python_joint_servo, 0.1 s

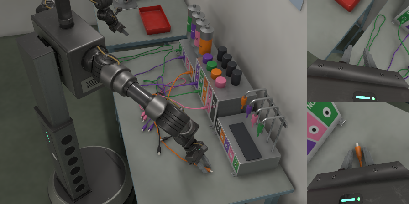R joints 76 85 -129 108 -32 -53 -11, 307 -677 18, 23 -57 -79, -93 -38 0, 31. L joints 92 49 -110 125 -62 -42 -22, 535 300 159, 58 0 -82, 0 -100 0, 34. Torso joints 786. Base. Camera -487 -1296 1420, 44 56 -70, 79 -62 -1
right.servo_j([1.323, 1.488, -2.244, 1.881, -0.562, -0.926, -0.185])
right.gripper.move(0.031)
left.servo_j([1.611, 0.859, -1.917, 2.175, -1.078, -0.741, -0.376])
left.gripper.move(0.034)
torso.move(0.786)
base.move(0.000, 0.000, 0.000)

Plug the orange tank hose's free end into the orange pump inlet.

right.servo_j([1.321, 1.486, -2.246, 1.877, -0.554, -0.924, -0.188])
right.gripper.move(0.000)
